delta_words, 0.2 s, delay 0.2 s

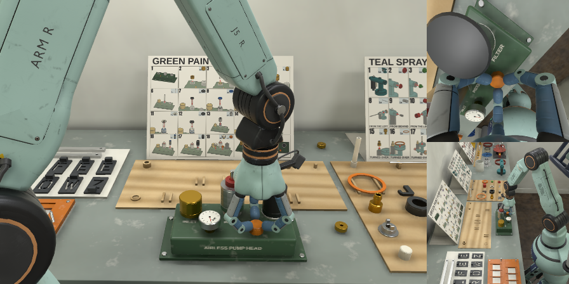R 80 444 527, 1 100 0, 1 0 -100, 22, tips 0 -20 131, 16 9 131, -16 9 131. Base. Camera 501, 0 45 89, 100 0 0

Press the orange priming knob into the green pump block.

R up 4 tipaway 0 close 15t500505499i493496497m507496497
